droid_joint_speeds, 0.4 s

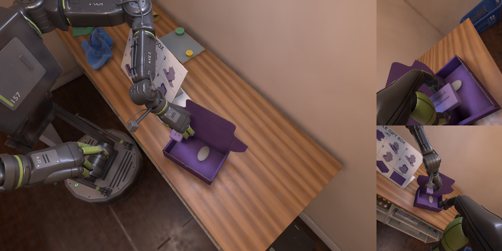R joints 108 64 -83 119 105 -68 5, 408 -173 1160, 1 2 -100, 60 80 2, 96, tips 15 -12 123, 24 105 124, 6 106 125, -10 40 66, -22 39 59. L joints 86 28 -99 96 47 -71 63, 561 87 948, 3 19 -98, -98 20 1, 43, tips 16 -17 124, 23 -75 126, 7 -75 125, -10 -43 56, -22 -42 51. Torso joints 458. Base. Camera 700 -228 1666, -14 43 -89, 95 32 0

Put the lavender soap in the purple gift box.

[0.00, 0.00, 0.00, 0.00, 0.00, 0.00, 0.00, 0.00, 0.000, 0.000, 0.000, 0.000, 0.000, 0.000, 0.000, 0.000, 0.000, 0.000, 0.000, 0.000, 0.000, 0.000, 0.000, -0.29, -0.13, -0.14, -0.63, -0.16, 0.54, -0.21, 0.71, 0.000, 0.000, 0.000, 0.000, 0.000, 0.000, 0.000, 0.000, 0.000, 0.000, 0.000, 0.000, 0.000, 0.000, 0.000, 0.000, 0.000, 0.000, 0.000]
